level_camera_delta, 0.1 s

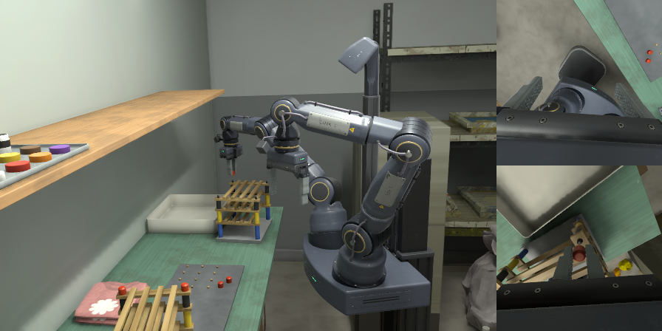R -97 550 2123, 0 100 0, 61 0 79, 18. L 89 383 1212, 0 100 0, -62 0 79, 110. Base. Camera 793, -1 24 97, 100 4 0

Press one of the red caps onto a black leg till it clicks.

R500520500500500500482 L500500500500500500500
